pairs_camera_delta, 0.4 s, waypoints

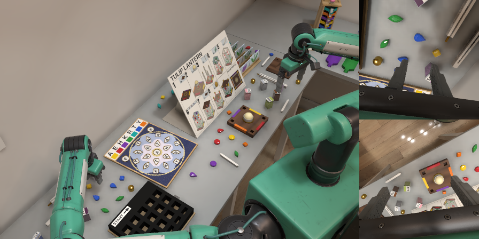R 419 -140 1368, 1 69 73, -80 44 -41, 110. L -308 211 1282, 6 60 80, -92 -28 27, 40. Base. Camera 1176, -1 -68 -73

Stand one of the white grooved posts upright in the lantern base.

R: position x=+0 y=+0 z=+0 | L: position x=-125 y=+28 z=-18 rotation rx=+1.4 ry=+8.3 rz=+8.6 | base forward=+0 left=+0 turn_left=+0.0
